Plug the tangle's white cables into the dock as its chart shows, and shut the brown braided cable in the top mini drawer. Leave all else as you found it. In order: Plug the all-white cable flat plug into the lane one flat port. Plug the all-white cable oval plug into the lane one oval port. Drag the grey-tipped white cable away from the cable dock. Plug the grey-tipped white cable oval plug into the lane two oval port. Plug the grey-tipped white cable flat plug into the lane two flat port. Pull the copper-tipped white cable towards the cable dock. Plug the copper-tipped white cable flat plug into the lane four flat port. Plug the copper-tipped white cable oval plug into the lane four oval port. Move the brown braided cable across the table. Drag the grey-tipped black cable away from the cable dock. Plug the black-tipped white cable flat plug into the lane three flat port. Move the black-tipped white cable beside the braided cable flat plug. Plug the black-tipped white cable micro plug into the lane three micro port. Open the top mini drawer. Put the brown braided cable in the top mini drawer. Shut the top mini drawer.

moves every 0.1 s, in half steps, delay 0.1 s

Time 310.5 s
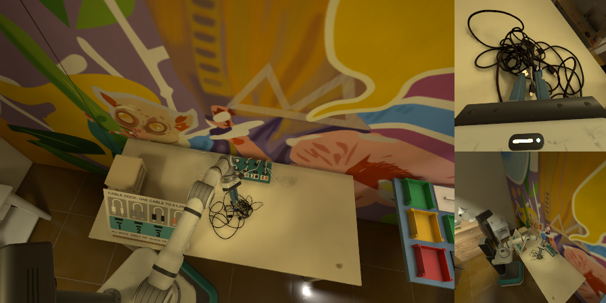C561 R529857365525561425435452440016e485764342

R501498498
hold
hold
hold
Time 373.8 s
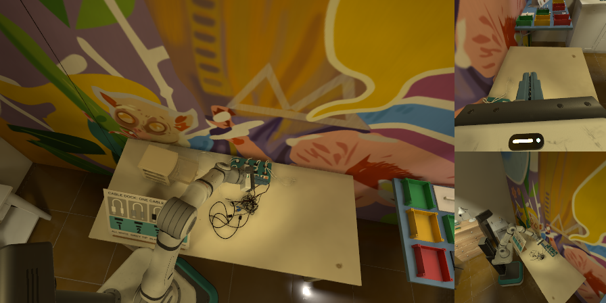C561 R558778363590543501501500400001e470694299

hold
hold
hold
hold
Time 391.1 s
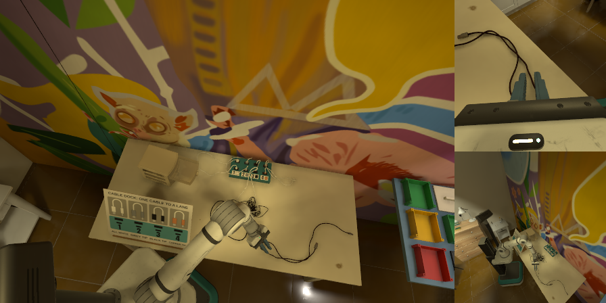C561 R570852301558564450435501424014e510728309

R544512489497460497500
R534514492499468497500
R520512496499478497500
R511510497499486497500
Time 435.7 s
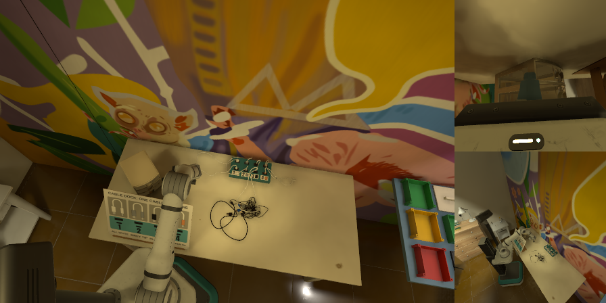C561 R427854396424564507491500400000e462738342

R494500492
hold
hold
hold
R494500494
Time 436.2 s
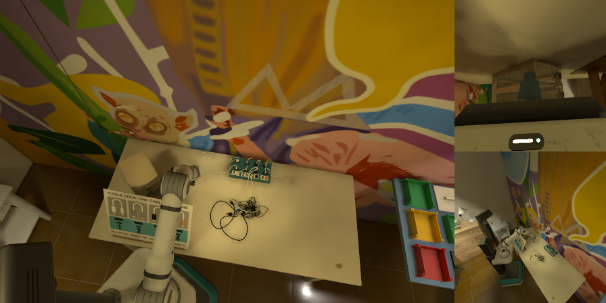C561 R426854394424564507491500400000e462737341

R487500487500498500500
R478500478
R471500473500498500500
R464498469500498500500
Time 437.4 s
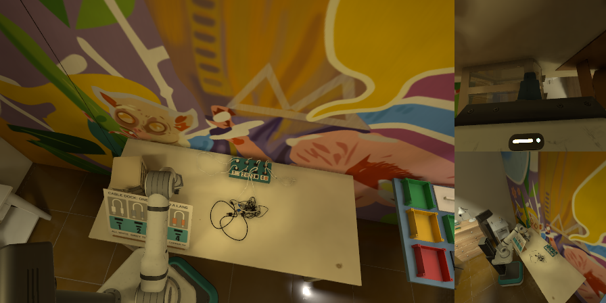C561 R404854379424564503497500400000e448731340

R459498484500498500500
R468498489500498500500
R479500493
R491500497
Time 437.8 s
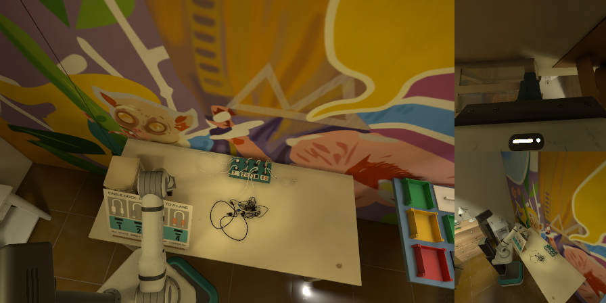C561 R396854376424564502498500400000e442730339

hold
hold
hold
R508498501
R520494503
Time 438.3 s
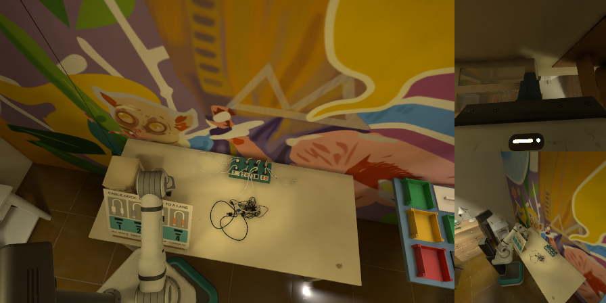C561 R395854376424564502498500400000e441730339

R537488504
R551482506500498500510
R560470510500498500509
R564458515500500500521
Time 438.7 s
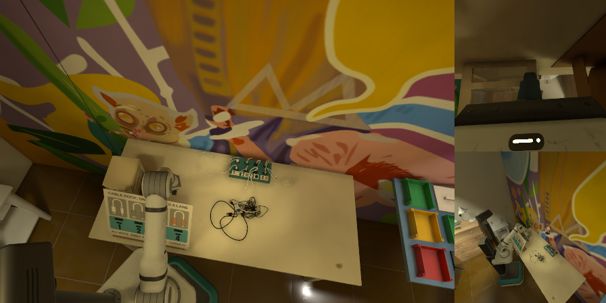C561 R404850377423564501499500400003e447728338

R567444520
R566436522500500500525
R564430522
R563428521500500500520
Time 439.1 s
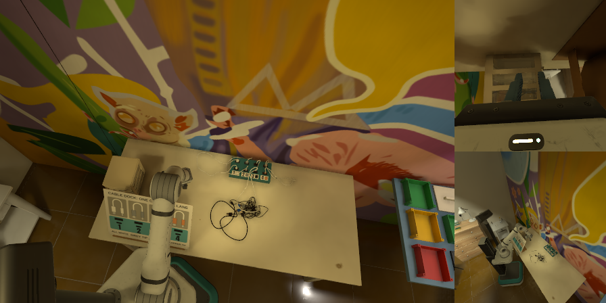C561 R419838382424564501499501400032e456721333

R561426520
R559422518499500502517
R556420516
R554420516500500500515
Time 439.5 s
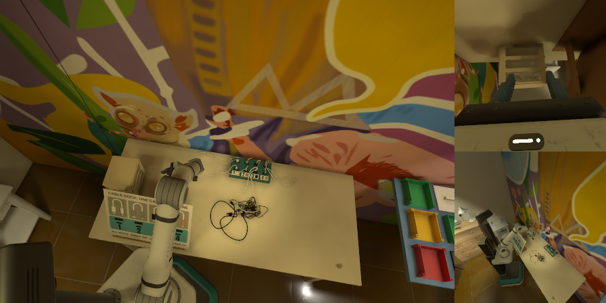C561 R432821386423564502498500400060e462714326

R550428515
R545436511500500500506
R531454508
R519470506
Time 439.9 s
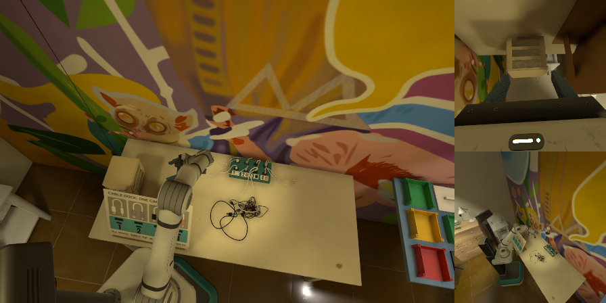C561 R443806389424564502498501400075e466709320

R508486503
R502496501
hold
hold
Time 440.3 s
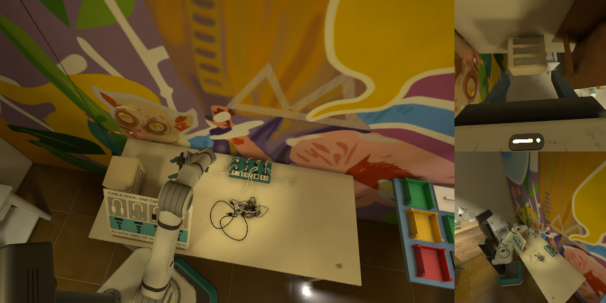C561 R444804389423564502498500400075e467708319

hold
hold
hold
hold
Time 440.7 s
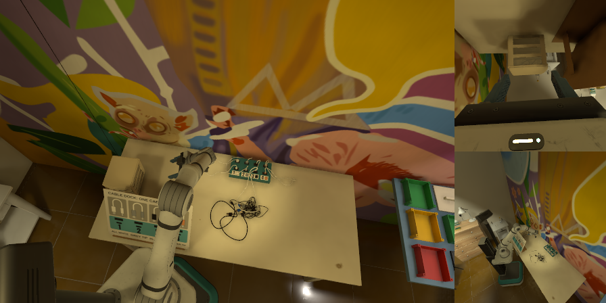C561 R444804389423564502498500400075e467708319

hold
hold
hold
hold
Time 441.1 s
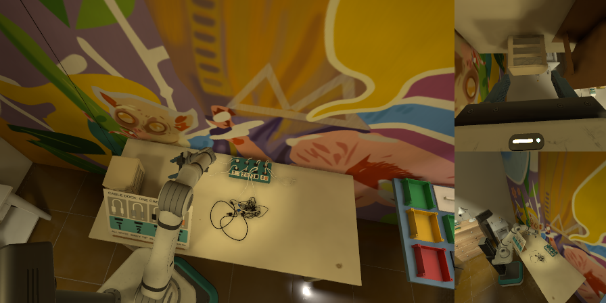C561 R444804389423564502498500400075e467708319

done
